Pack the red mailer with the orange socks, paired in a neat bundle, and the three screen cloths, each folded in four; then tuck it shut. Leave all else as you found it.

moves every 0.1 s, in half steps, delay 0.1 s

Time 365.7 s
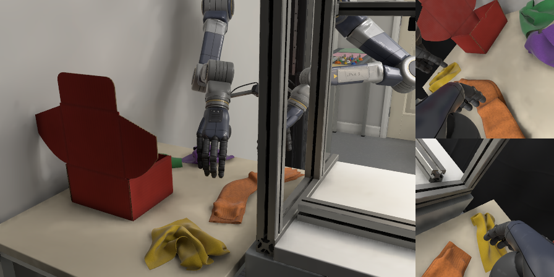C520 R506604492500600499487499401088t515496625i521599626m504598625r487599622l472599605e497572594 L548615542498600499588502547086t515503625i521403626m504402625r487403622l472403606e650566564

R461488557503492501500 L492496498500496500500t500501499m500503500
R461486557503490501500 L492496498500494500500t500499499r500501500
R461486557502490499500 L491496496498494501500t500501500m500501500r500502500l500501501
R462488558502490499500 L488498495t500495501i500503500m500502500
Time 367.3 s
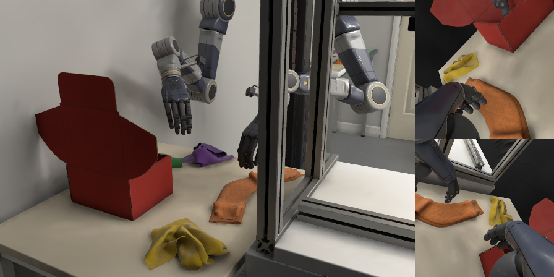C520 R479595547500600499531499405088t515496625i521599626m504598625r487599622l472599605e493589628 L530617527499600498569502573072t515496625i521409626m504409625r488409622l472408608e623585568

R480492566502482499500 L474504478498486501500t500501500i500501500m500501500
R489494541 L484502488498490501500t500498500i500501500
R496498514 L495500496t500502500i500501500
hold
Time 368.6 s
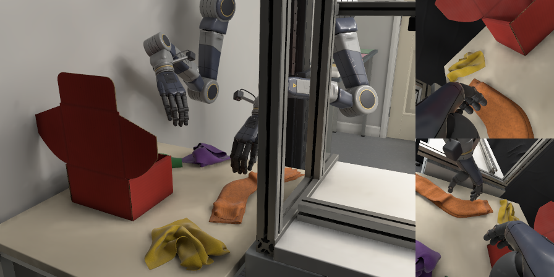C520 R475594559500600500542500409088t515496625i521599626m504598625r487599622l472599605e494589631 L525618522499600498562503579070t515495625i521410626m504411625r488410622l472408608e615586566

hold
L499516503r500501500l500501501
L497532504500502500500t500495500i500502500m500502500r500503500l500503501
L497538502t500501500i500499500m500501500
L498536501t500497500i500501500m500502500r500503500l500502500
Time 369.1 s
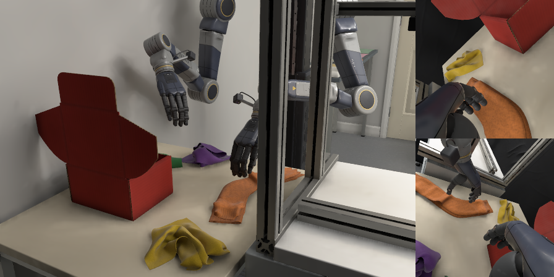C520 R475594559500600500542500409088t515496625i521599626m504598625r487599622l472599605e494589631 L524621523499600498562502578068t515494625i521411626m504411625r488411622l472410609e615587568

L497536504i500502500m500503500
L499534503i500503500
L499526503i500503500
L501514502t500497500i500501500m500501500r500504500l500503500
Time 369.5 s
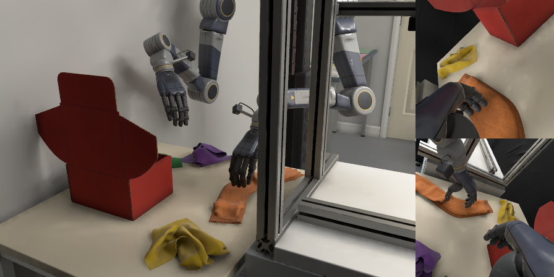C520 R475594559500600500542500409088t515496625i521599626m504598625r487599622l472599605e494589631 L524629523499600498562502578064t515492625i521413626m504414625r488414622l472412609e615588571

L501508502t500500499i500501500r500501500l500500501
L501508502t500498500m500501500r500504500l500504500
L501508502t500501500m500500499r500498500l500499500
L503506501m500499500
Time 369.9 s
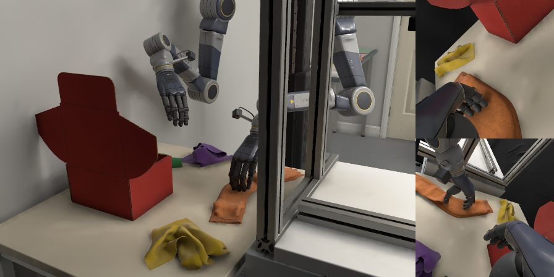C520 R475594559500600500542500409088t515496625i521599626m504598625r487599622l472599605e494589631 L523632523499600498562502578061t515491624i521414626m504415625r488416622l472413610e615588572

L503504501t500501500m500499500
Li500501500
L501504502
Lt500502500
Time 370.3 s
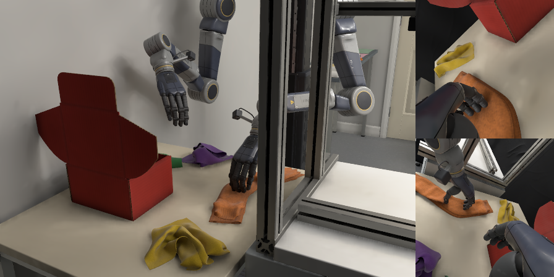C520 R475594560500600500542500409088t515496625i521599626m504598625r487599622l472599605e494589631 L523633523498600498562502578061t515491624i521414626m504414625r488414622l472412609e615588572

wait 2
Lt500499500r500505500l500505500
Lt500494500i500502500m500502500
Lt500489500i500504500m500503500
L503504501498500501500t501488499i500506500m500503500l500501500
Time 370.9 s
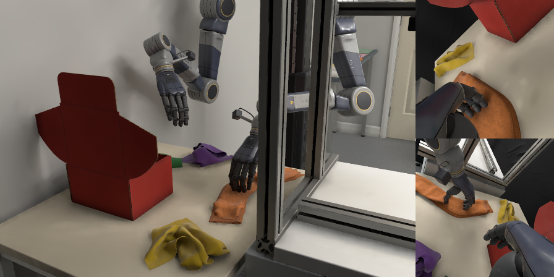C520 R475594560500600500542500409088t515496625i521599626m504598625r487599622l472599605e494589631 L523633523499600498562502578061t515491624i521415626m504415625r488418622l472416609e614588572

L503504501t501489499i500506500m500504500r500502500l500502500
R500500500 Lt501490499i500506500m500505500r500504500l500504500
Lt500492499i500506499m500506500r500506500l500505500
Lt500492499i500506499m500506499r500506500l500506500
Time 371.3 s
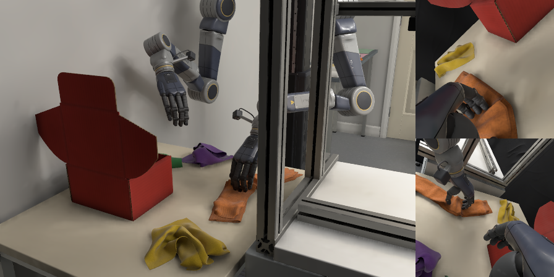C520 R475594560500600500542500409088t515496625i521599626m504598625r487599622l472599605e494589631 L524633523498600498562503578044t515479624i521421626m504420625r488421622l472419609e615588572

L501504502498500501500t500493499i500506499m500505499r500506500l500505500
Li500505500m500504500l500505500
Lt500496500i500505500m500504501r500504500l500504500
L501502502498500501500t501496500i500504500m500504500r500503500
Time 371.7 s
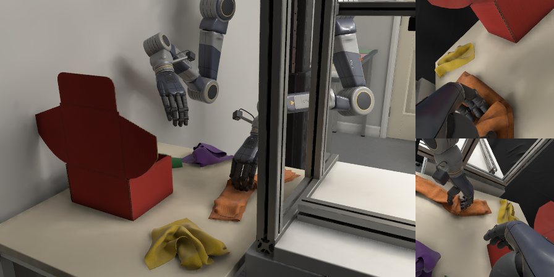C520 R475594559500600500542500409088t515496625i521599626m504598625r487599622l472599605e494589631 L523633523498600497562504578029t515471622i521427625m504426624r488428622l472426609e615588573

Lt501496500i500504500m500504500r500504500l500503500
Lt500496499i500504499m500504499r500504500l501504500
L502502503498500501500t500496499i500504499r500504500l501504500
Lt500496499i500504499m500503500l500503500
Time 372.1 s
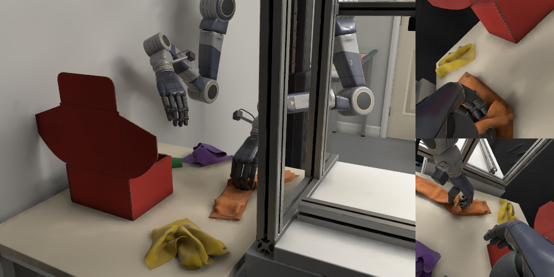C520 R475594559500600500542500409088t515496625i521599626m504598625r487599622l472599605e494589631 L523633523497600496562505578021t516467622i521432625m504431624r488433622l472430609e615588573

L501502502498500501500
L501502502498502501500r500501500l500502500
L504500503497502504500t500498500i500502500m500502500r500502500
L504500503497500504500l500502500
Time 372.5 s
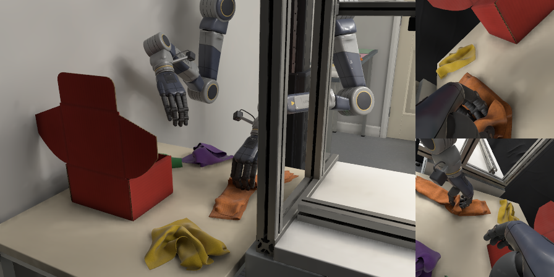C520 R475594559500600500542500409088t515496625i521599626m504598625r487599622l472599605e494589631 L523633523496600495562506578015t516464622i521435624m504434624r488435622l472433609e615588574

Lt500498500i500502500
Lt500498500i500503500m500502500r500502500l500502500
Lt500498500
Lt500498500i500503500m500502500l500502500
Lt500497500m500502500r500502500
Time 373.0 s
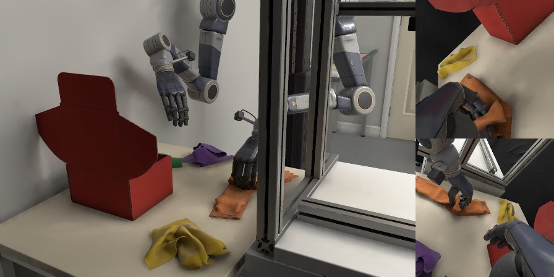C520 R475594559500600500542500409088t515496625i521599626m504598625r487599622l472599605e494589631 L524633523495600494562508578010t516462622i521437624m504436624r488438622l472437609e616588575

L501502502i500503500m500502500l500502500
Lt500497499i500503499m500503499r500502500
Lt500497499i500504499m500503500r500502500l500502500
Lt500496499
L501500502
L501492502r500501500
L498484501i500504499m500502499r500502500l500501500
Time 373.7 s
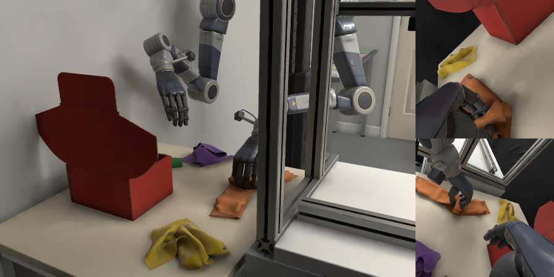C520 R475594559500600500542500409088t515496625i521599626m504598625r487599622l472599605e494589631 L524633523495600494562508578006t516460622i521439624m504439625r488441622l472440609e616588575

L498480501t500496499
L500478500m500502499
L498472501
L497468499l500501500
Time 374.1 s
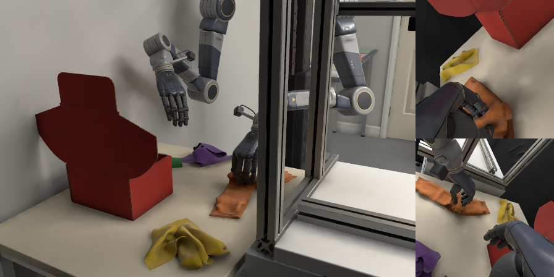C520 R475594559500600500542500409088t515496625i521599626m504598625r487599622l472599605e494589631 L523628523495600494562508578006t516460622i521439625m504439624r488443622l472440609e616588574

L495460498
L495450496
L493442492
L492438493e490486446
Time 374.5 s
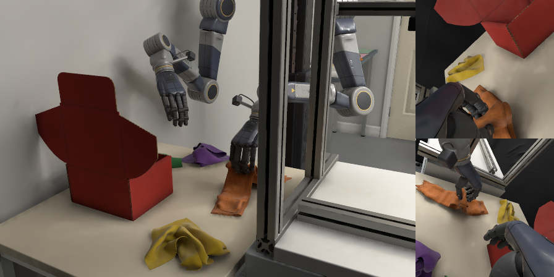C520 R475594559500600500542500409088t515496625i521599626m504598625r487599622l472599605e494589631 L522619522495600494562508578006t516460622i521439625m504439624r488443622l472441609e614588571

L490436494
L491436492
L490438490
L490442490
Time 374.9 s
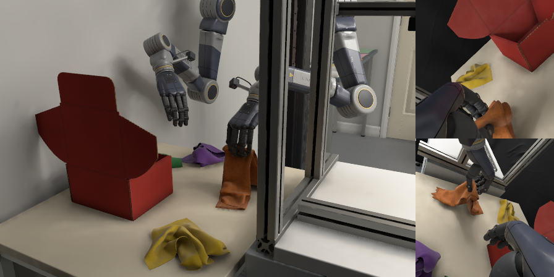C520 R475594559500600500542500409088t515496625i521599626m504598625r487599622l472599605e494590631 L519605520495600494562508578006t516460622i521439624m504439624r488443622l472441609e611585560

L486444487500498500500
L483448482
L481452479500496500500
L481454479e473466451
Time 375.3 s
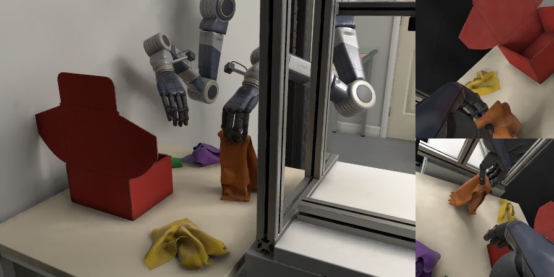C520 R475594559500600500542500409088t515496625i521599626m504598625r487599622l472599605e494590631 L516594516495600494561508579006t516460622i521439624m504439624r488443622l472441609e606579549

L481452479498496501500e472464454
L482452476498496501500
L480454477500496500500
L482458480500496500500
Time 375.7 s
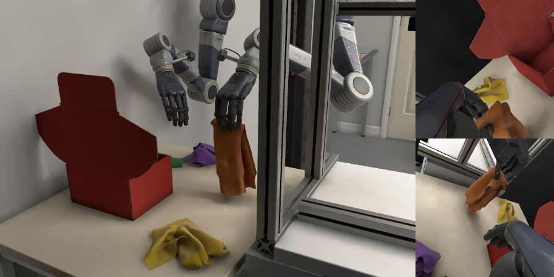C520 R475594559500600500542500409088t515496625i521599626m504598625r487599622l472599605e494590631 L511584511495600493559508580006t516460622i521439624m504439624r488443622l472441609e600572539

L489472488
hold
hold
hold
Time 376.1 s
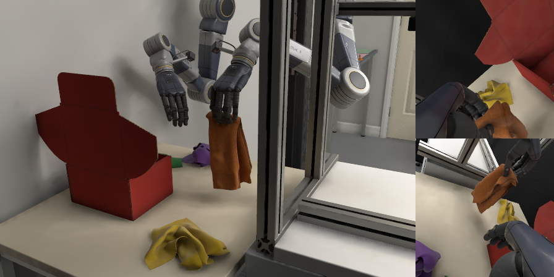C520 R475594559500600500542500409088t515496625i521599626m504598625r487599622l472599605e494590631 L509579508495600493558508581006t516460622i521439624m504439624r488443622l472441609e596568535

hold
hold
L501498502
hold
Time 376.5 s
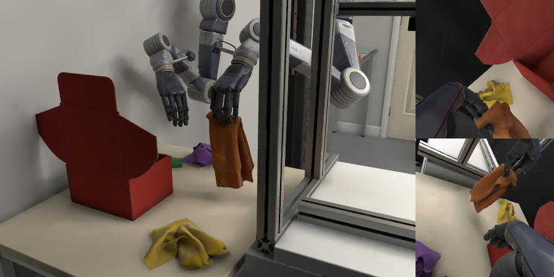C520 R475594559500600500542500409088t515496625i521599626m504598625r487599622l472599605e494590631 L509579508495600493558508581006t516460622i521439624m504439624r488443622l472441609e596568535

hold
hold
hold
hold
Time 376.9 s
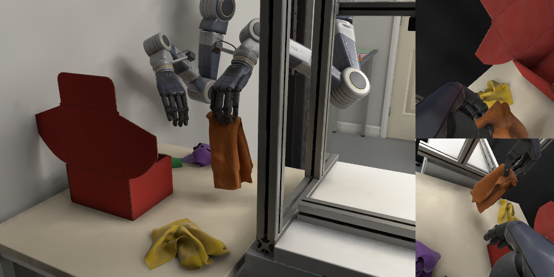C520 R475594559500600500542500409088t515496625i521599626m504598625r487599622l472599605e494590631 L509579508495600493558508581006t516460622i521439624m504439624r488443622l472441609e596568535

hold
hold
hold
hold
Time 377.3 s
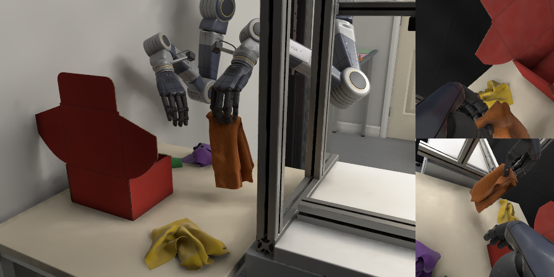C520 R475594559500600500542500409088t515496625i521599626m504598625r487599622l472599605e494590631 L509579508495600493558508581006t516460622i521439624m504439624r488443622l472441609e596568535

hold
hold
hold
hold
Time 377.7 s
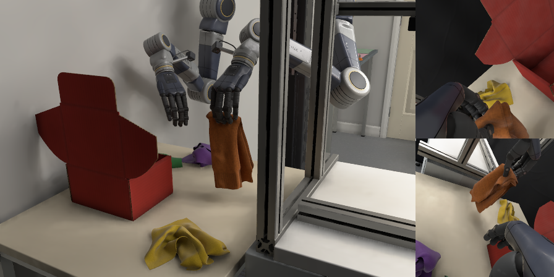C520 R475594559500600500542500409088t515496625i521599626m504598625r487599622l472599605e494590631 L509579508495600493558508581006t516460622i521439624m504439624r488443622l472441609e596568535

hold
L503520501
L507542501498500501500
L509550504497500502500
L508546507e521522525
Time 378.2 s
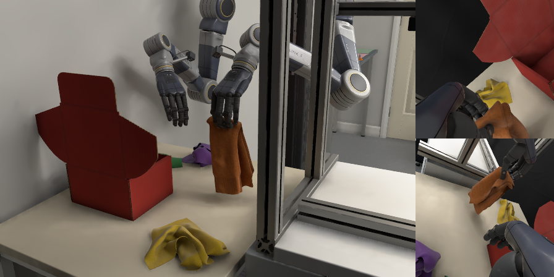C520 R475594559500600500542500409088t515496625i521599626m504598625r487599622l472599605e494590631 L510584508495600493558509581006t516460622i521439624m504439624r488443622l472441609e598571538

L510540513497498502500e521522525
L513536518495498503500e520526532
L513532527493498504500e522528538
L513530532493498504500
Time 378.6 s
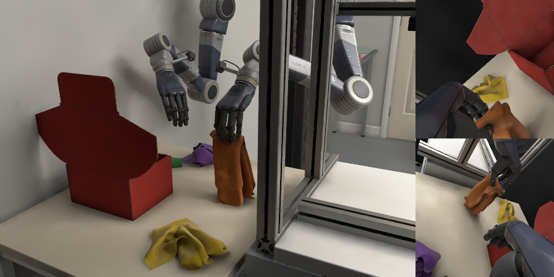C520 R475594559500600500542500409088t515496625i521599626m504598625r487599622l472599605e494590631 L512593510493599490557512581006t516460622i521439624m504439624r488443622l472441609e602576544

L513530532495498503500
L515530531495498503500
L514530533494498506500
L514532533492498507500
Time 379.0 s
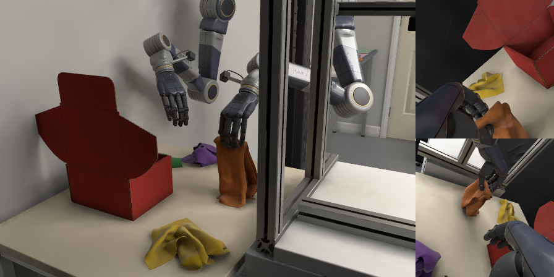C520 R475594559500600500542500409088t515496625i521599626m504598625r487599622l472599605e494590631 L514600516491598485555517582006t516460622i521439624m504439624r488443622l472441609e607583554

L515534535491498505500
L516534537491498505500e521522582
L513532536490498506500e525514569
L512530534490498506500e534502531
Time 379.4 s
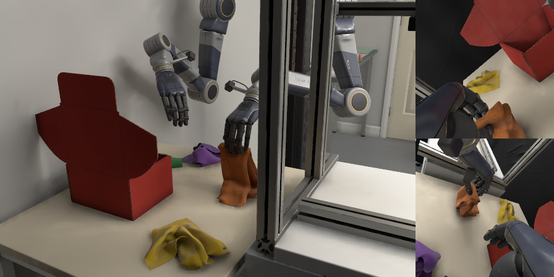C520 R475594559500600500542500409088t515496625i521599626m504598625r487599622l472599605e494589631 L517607524487597479553525581006t516460622i521439625m504439624r488443622l472441609e611589572

L512532534491500505500t500495499e542490490
L515534535491500505500e543482471
L515534535492498507500i500504499e535482473
L515532535492498507500i500505499m500503500r500501500
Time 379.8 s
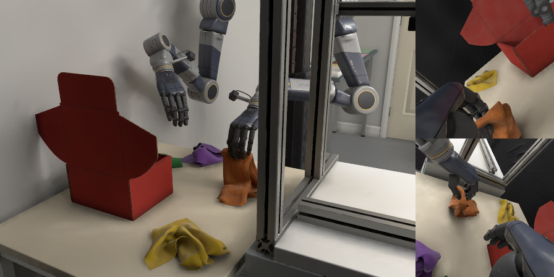C520 R475594559500600500542500409088t515496625i521599626m504598625r487599622l472599605e494590631 L519614530483594472551533579005t516460623i521439625m504439624r488443622l472441609e620587572

L513530536491498505500l501501500
L512528537491498505500t500495498r500502500e510490476
L511526533491498505500t500494498i500506499m500503499e503490469
L510526531490498506500l500501500e495490466
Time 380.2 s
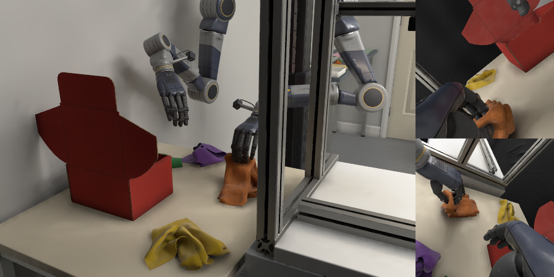C520 R475594559500600500542500409088t515496625i521599626m504598625r487599622l472599605e494589631 L522621538479591465548541578005t516460623i521439625m504440625r488444622l473442609e625584567

L511526533490498506500m500503499e488492470
L510524534491498505500r500501500l500501500e484494475
L511524533491498505500t500496499i499504498e479498480
L510524531491498505500t500498500i499504499l500501500e477500483
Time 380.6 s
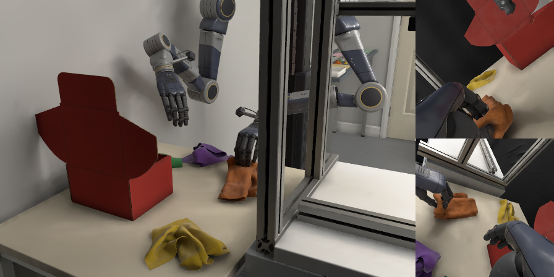C520 R475594559500600500542500409088t515496625i521599626m504598625r487599622l472599605e494589631 L524626544475587458545549575005t516460623i521440626m504441625r488445622l473443609e623582561

L506514519495498503500t500499500i500503499m500502499e483500491
Lt500499500m500501500
L501500502500500500500t500499500i500502500r500501499
Lt500499500
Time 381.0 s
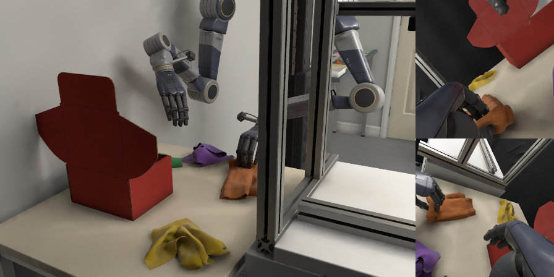C520 R475594559500600500542500409088t515496625i521599626m504598625r487599622l472599605e494589631 L525629548474585454543553573006t515462624i521440625m504441625r488445622l472444609e619582558

Lt500499500
Lm500502500r500501500l500501500
hold
L503498501502500499500t500501500i500500499m500500499r500499500l500499500
L503496501503500498500t500503500i500499500m500498500r500495500l500494500e497498490
L501494502503500498500t500508500i500494500m500493500r500488500l500491500e496498489
L500494504503500498500t500504500i500497500m500496500r500492500e498498497
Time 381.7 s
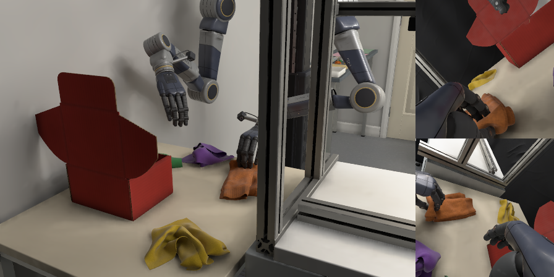C520 R475594559500600500542500409088t515496625i521599626m504598625r487599622l472599605e494590631 L525629548474586455543552574009t515465624i521440625m504441625r488445621l472443609e619582557

L502494503503500498500t500509500i500493500m500492500r500490500l500491500
L502494503503500498500t500503500i500498500m500498500r500497500l500495500
L502494503503500498500t500508500i500492500m500492500r500492500l500491500
L503492505503500498500t500502500i500498500m500498500r500497500l500496500
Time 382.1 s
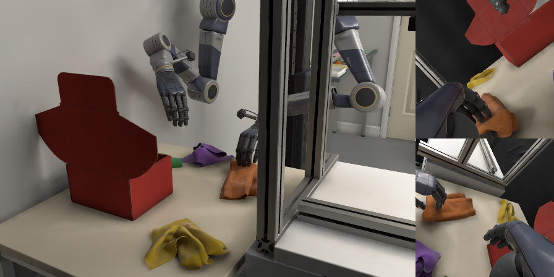C520 R475594559500600500542500409088t515496625i521599626m504598625r487599622l472599605e494589631 L525628549476587458544549575024t515473624i521434626m504433625r488433621l472432609e619581557

L507492508505500497500t500508500i500492500m500492500r500492500l500492500
L508490509505500497500t500503500i500498500m500498500r500498500l500498500e497496490
L507488512505500497500t500508500i500492500m500492500r500492500l500492500e496496489
L508488514505500497500t500503500i500498500m500498500r500498500l500498500
